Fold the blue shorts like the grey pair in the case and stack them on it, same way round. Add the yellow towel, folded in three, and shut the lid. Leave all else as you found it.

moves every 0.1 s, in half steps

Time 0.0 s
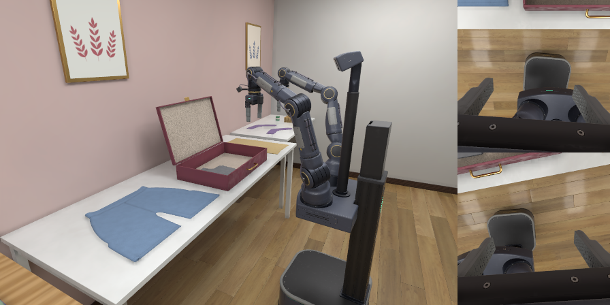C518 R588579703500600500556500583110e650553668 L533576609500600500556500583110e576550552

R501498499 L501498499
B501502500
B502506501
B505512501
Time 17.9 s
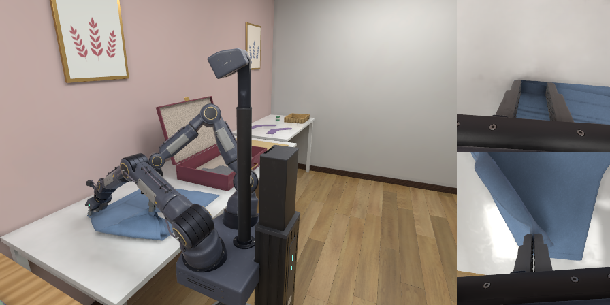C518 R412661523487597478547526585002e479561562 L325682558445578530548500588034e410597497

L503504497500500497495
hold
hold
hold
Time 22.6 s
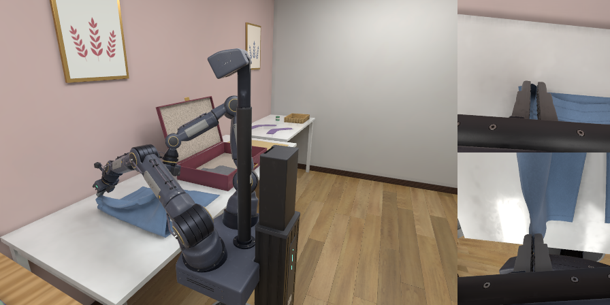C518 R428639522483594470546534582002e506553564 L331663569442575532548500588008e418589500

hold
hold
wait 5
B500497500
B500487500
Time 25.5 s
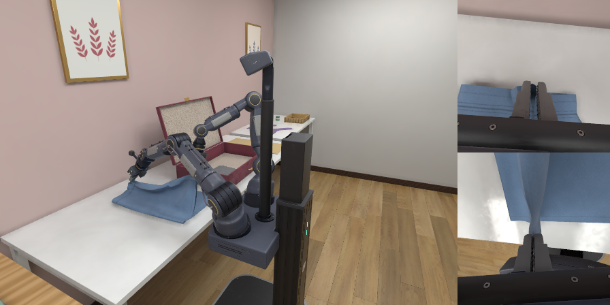C518 R454639568483594470546534582002e531553610 L357663616442575532549500587008e444589546

hold
hold
hold
hold
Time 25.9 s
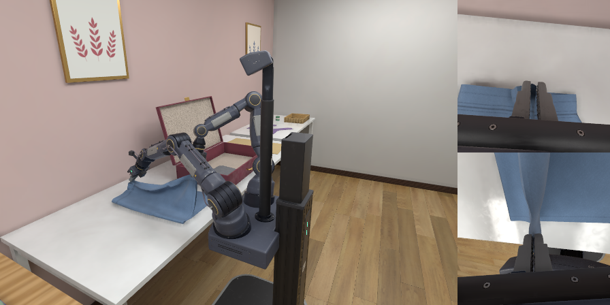C518 R454639567483594470546534582002e531553610 L357663615442575532549500587008e444589546

hold
hold
R508508509 L503500500497500503500
R515518519 L504504504494500506500
R521524527501500499500 L504508507491500506500
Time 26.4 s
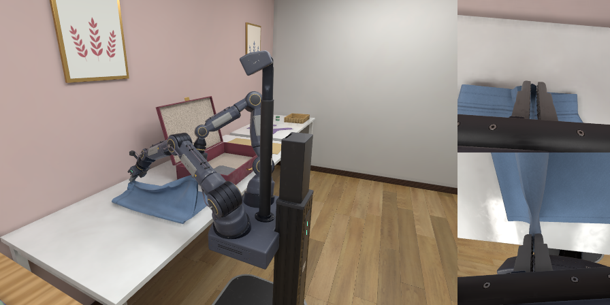C518 R455641569483594470546534582002e532553611 L357663616441574531549502587008e445590547

R525528531 L504508507490500507500
R528532534 L506510506489500508500
R529534536503500500500 L507510507487500510500
R529536536 L506512509487500510500
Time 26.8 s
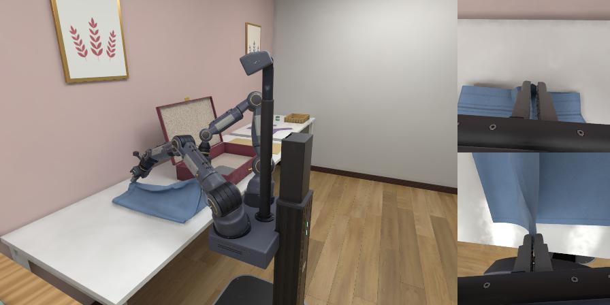C518 R461648577484594471546533582002e535553612 L358666618437573525548513587008e448593552

R526536536503500497500 L504512507489500508500
R524534533 L504512507489500508500
R524534527 L504512504489500508500
R522536526503500500500 L506512506489500508500
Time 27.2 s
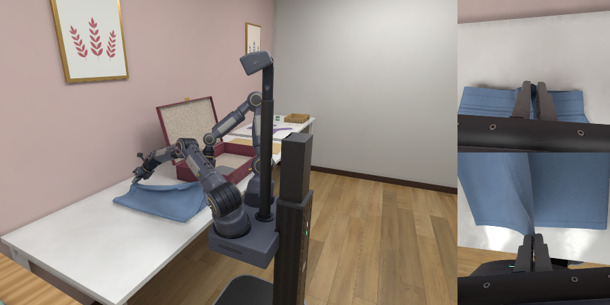C518 R466656584485595472546532583002e536553614 L359669620432571518547523585008e451598557

R519538523 L506512503490500507500
R517538523504500499500 L504514504491500508500
R517540523 L503516503489500508500
R518542521503500497500 L504516504489500508500
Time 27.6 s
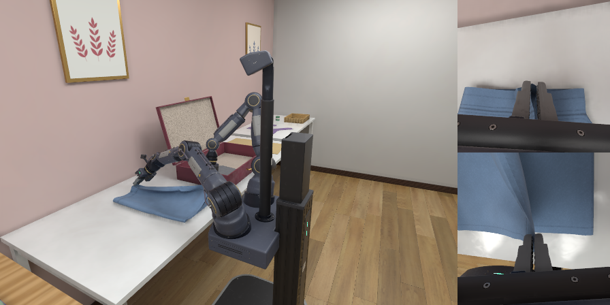C518 R469664589485596474546530584002e534555616 L360672621429569513546531583008e453603561

R517542520 L504514504490500507500
R515540519504500499500 L506516503490500507500
R515538519 L504514501490502507500
R514534514 L503514500491500506500
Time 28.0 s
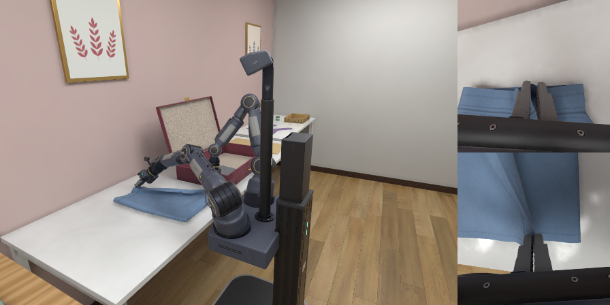C518 R472674594487596476547527584002e529557619 L361676622425566508544541579008e455609564

R513528513501500499500 L501512501494500506500
R510524510 L501510501494500506500
R508518509 L503506500496500504500
R506510503501500499500
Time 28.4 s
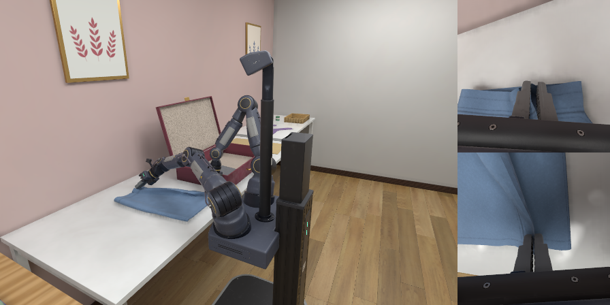C518 R474680597487596476547527584002e526559621 L361678623423564505543546578008e456613566

hold
hold
hold
R501498499
R503498500503500500528 L500498497500500500526
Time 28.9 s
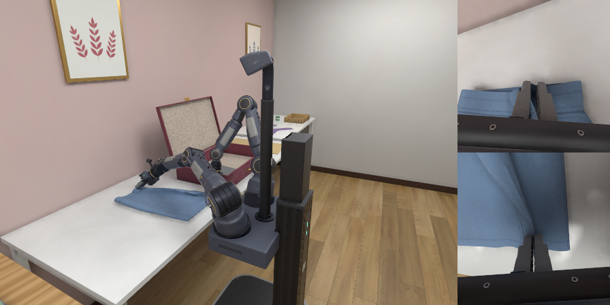C518 R474680597487597477547526584002e525559621 L361678623423563504543547577008e456613566

R503498503510500496500 L501498501507500496500
R506500506514500492500 L504498504516500490500
R506500509519500488500 L507496507521500488500
R508500511521500488500 L508496511526500486500
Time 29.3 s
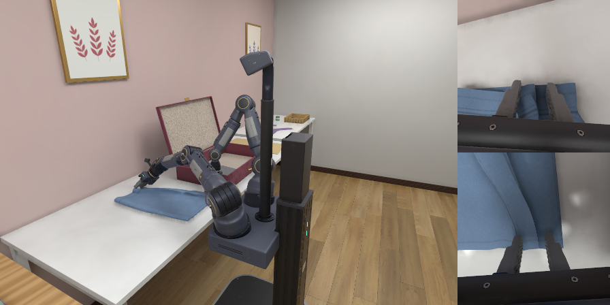C518 R476680599494599488548513587030e523557617 L362678624427568512545534582034e455610564

R510498516523500489500 L510496513524500488500
R511498517520500489500 L513498516521500488500
R512498519520500489500 L514496520519502488500
R514496520520500489500 L512496521517502489500
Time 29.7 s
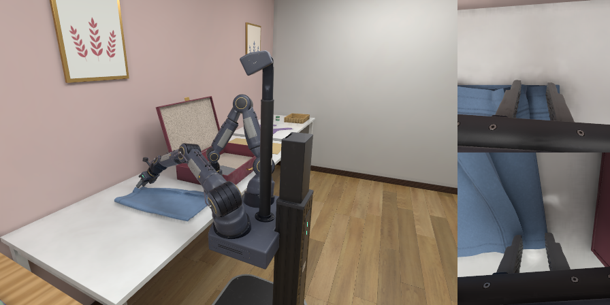C518 R478680604502600503548496587030e519556610 L364678629434571523548517586034e452606562

R514496520519500490500 L512496519517500492500
R512496519516500490500 L514496520517500492500
R511496514513500493500 L513496516513500493500
R507494510510500496500 L507496507509500494500
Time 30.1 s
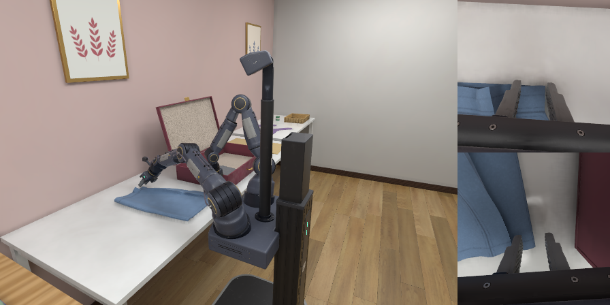C518 R480679607507599513548485586030e517555606 L366678632437572530548506587034e451605560

R503486503503498497500 L507490502504502496500
R499478501500496500500 L506480497
R497466500497494500500 L507466493497504497500
R494454500496492501500 L511458489494506494500
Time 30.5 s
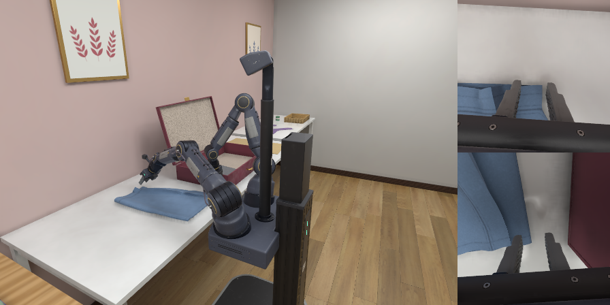C518 R480674608508599514545484588030e521554606 L368673632440573532551504586034e451601559

R493448501494490503500 L510452485493508496500
R493446501494488503500 L513452485492508494500
R491448503494488500500 L514452483490510496500
R490454501494488500500 L514456480489510494500
